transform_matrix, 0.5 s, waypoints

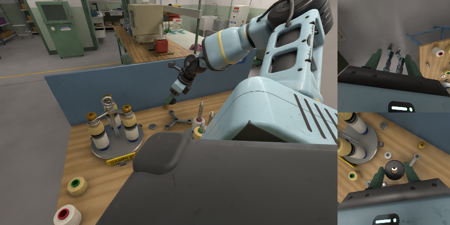R 366 -640 190, 50 1 -86, 0 -100 -1, 53. L 398 253 317, 0 1 -100, 31 -95 0, 64. Base. Head -66 38. Camera 123 -79 578, 32 -72 -61, -91 -41 0
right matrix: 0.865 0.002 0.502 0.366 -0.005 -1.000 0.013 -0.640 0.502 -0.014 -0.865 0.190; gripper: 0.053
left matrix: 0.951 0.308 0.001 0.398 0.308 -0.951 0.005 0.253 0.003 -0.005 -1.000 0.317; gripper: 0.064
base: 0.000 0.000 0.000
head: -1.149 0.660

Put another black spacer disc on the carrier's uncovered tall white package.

right matrix: 0.740 0.514 0.433 0.222 0.440 -0.858 0.265 -0.632 0.508 -0.006 -0.861 0.259; gripper: 0.043
left matrix: 0.951 0.308 0.002 0.398 0.308 -0.951 0.006 0.253 0.004 -0.006 -1.000 0.317
